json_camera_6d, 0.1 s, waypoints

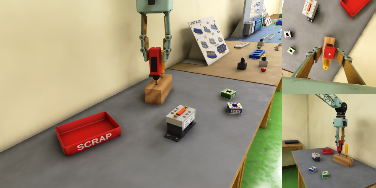R 60 -156 818, 5 91 42, -94 -11 34, 64. Base. Camera 393, -6 -91 -41
{"arm": {"position": [0.060, -0.156, 0.818], "rotation": [-0.350, 0.404, -0.845, -0.936, -0.107, 0.337], "gripper": 0.064}, "base": [0.000, 0.000, 0.000]}

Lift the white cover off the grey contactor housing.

{"arm": {"position": [0.058, -0.181, 0.807], "rotation": [-0.350, 0.403, -0.845, -0.935, -0.101, 0.339], "gripper": 0.064}, "base": [0.000, 0.000, 0.000]}
